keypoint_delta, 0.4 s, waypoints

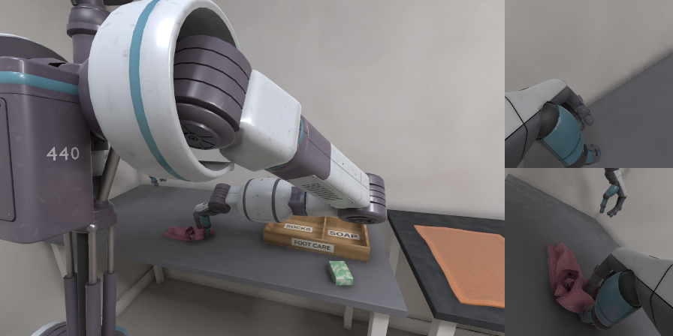R -226 533 867, -11 98 16, -56 -19 80, 14, tips 21 41 154, 30 81 154, 5 71 156. L -526 419 1204, 4 99 14, -30 14 -94, 38, tips 22 -29 153, 30 -87 155, 6 -87 154. Base. Camera 558, -1 29 96, 100 4 0

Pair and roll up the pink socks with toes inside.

R499506502496498505508502489t501511499i500500500m501498498 L500500501499501496501500504t500500500m500500501 B500500500
